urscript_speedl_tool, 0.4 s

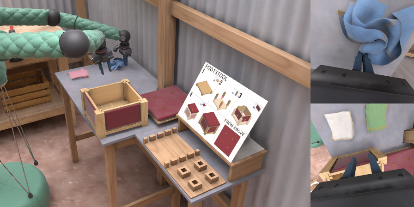R -273 892 1773, 15 98 9, 86 -17 48, 36. L -209 1090 2283, 1 100 1, -48 0 87, 6. Base. Camera 1103, 0 53 85, 100 -1 0

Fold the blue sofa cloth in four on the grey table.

speedl(in_tool([0.000, 0.000, 0.000, 0.00, 0.00, 0.00]), a=5) # right
rq_move(171) # right
speedl(in_tool([0.001, -0.002, -0.015, 0.00, 0.00, 0.00]), a=5) # left
rq_move(253) # left
set_base([0.000, 0.000, 0.000])
